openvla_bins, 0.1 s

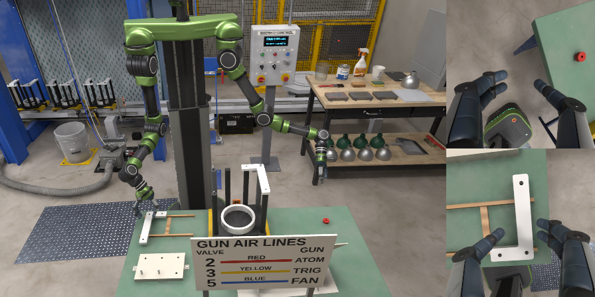R -384 334 1536, 2 97 25, -100 3 -1, 52, tips 0 -35 145, 12 34 147, -12 34 147. L 563 168 1721, 17 94 29, -42 34 -84, 43, tips 0 31 145, 12 -30 146, -12 -30 146. Base. Camera 1221, -2 -83 -56

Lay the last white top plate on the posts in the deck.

128 128 128 128 128 128 106 128 128 128 128 128 128 128 128 128 128 128 128 128 128 128 88 128 128 128 128 128 128 128 128 128 128 128 128
